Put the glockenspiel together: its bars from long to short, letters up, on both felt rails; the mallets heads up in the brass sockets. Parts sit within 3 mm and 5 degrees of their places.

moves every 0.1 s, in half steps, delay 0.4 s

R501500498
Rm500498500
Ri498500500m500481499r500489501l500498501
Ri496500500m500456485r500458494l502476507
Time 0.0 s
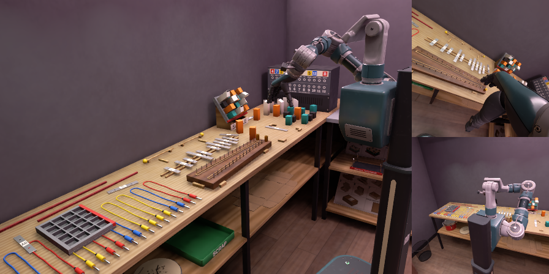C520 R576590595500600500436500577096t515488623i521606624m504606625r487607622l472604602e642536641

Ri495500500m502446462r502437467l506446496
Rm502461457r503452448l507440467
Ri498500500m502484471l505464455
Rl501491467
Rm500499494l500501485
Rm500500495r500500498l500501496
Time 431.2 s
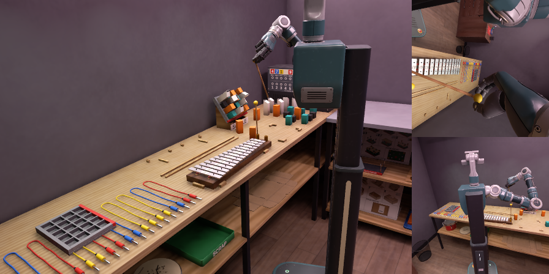C520 R559554655425566508499511401017t515530625i524562625m506561626r490543556l478542551e647575656

R507594498501502498500e522536451
R505580498e519528458
R503564499e513522469
R503550499e509516476
R503534499e505510485
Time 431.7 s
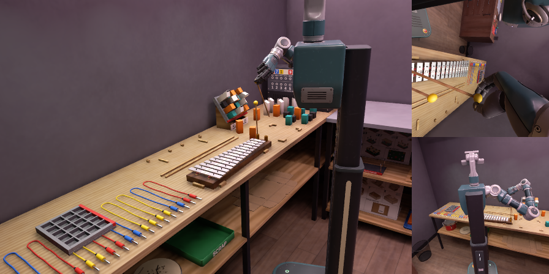C520 R561581656425565508498511401017t515530625i524562625m506561626r490543556l478542551e655587642

R501520498e505504491
R499508497
R499502497
hold
hold
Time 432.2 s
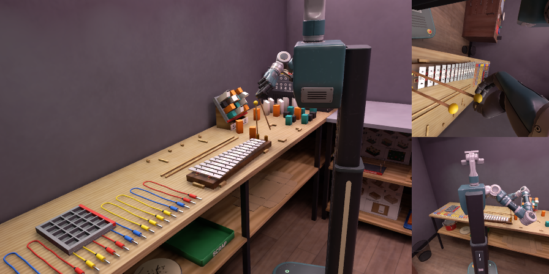C520 R562595656425566509497511401017t515530625i524562625m506561626r490543556l478542551e657591636

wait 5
R500502500499500502500
R500502500499500504500
R501504503499500508500
R503506503499500510500
R501510503499500510500
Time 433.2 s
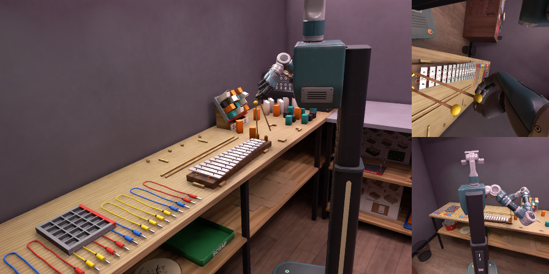C520 R562596656425565509497511401017t515530625i524562625m506561626r490543556l478542551e657591636

R497512501497500508500
R494514498498500506500t500509497m500497498
R492512497
R493510495
R495506496
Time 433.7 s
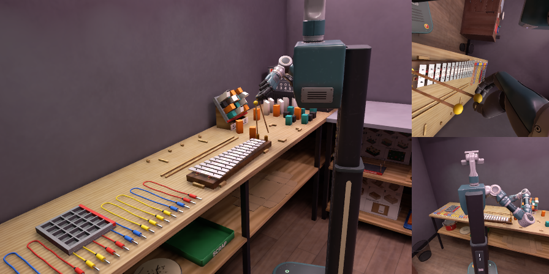C520 R562598657420560508497509400017t515530625i524562625m506561626r490543556l478542551e657595632

hold
hold
hold
hold
Rt502509498i499495499
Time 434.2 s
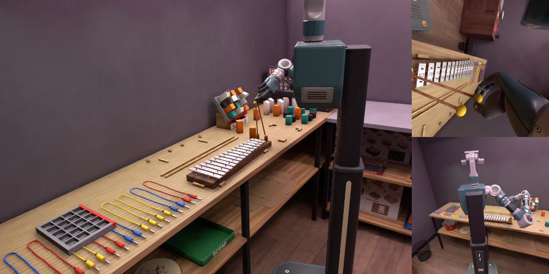C520 R561600657419559508497508400017t514530624i524562625m506561625r490543556l478542551e657596631

hold
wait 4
R499494497
R499490497501500498500
R501492498499500496500
R501498498498502493500
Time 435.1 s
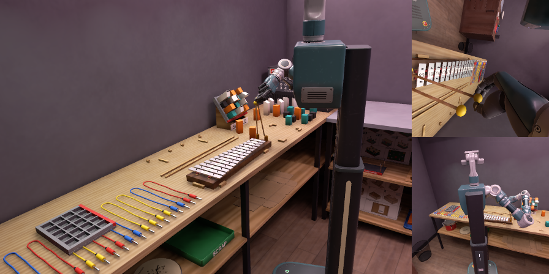C520 R561600657419559508497508400017t514530624i524562626m506561625r490543556l478542551e657596631

R499502497496502492500
R497504497
R497504497499500497500
R497504497
hold
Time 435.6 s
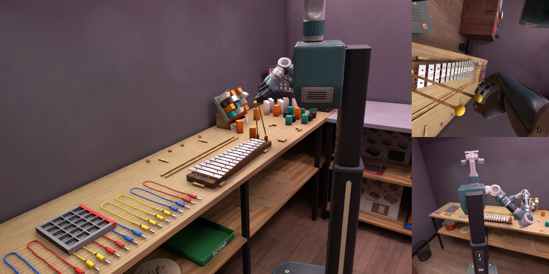C520 R561599657422562508496507400017t514530624i524562626m506561625r490543556l478542551e657594633

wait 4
R497502497
R495504496
R493506495
R493508495
R495506496
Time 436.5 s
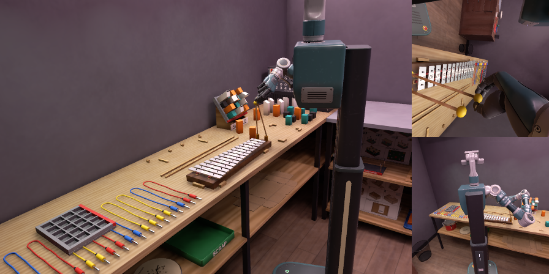C520 R561600656423563507496507400017t514530624i524562626m506561625r490543556l478542551e656594633

R497504497
hold
hold
hold
hold
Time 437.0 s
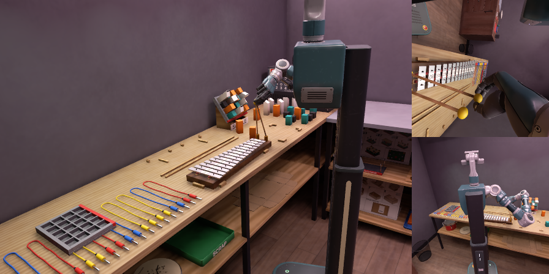C520 R559601656423563507496507400017t514530624i524562626m506561625r490543556l478542551e656595633

hold
R504500499499500502500
R510498501499500504500t503509498i499494498m500497499
R518498504497500509500
R524498509495500513500
R529500508494500517500
R531500509494500517500
R531502509494500517500
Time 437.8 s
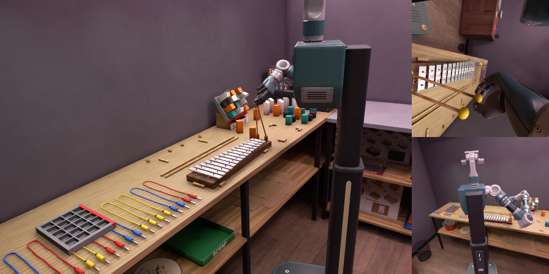C520 R561601656421562507496506400017t515530624i524562626m506561625r490543556l478542551e657596631

R530504511494500517500e506510477
R530510511493500514500
R529514508490500511500
R519514505490500505500
R509514499491500497500
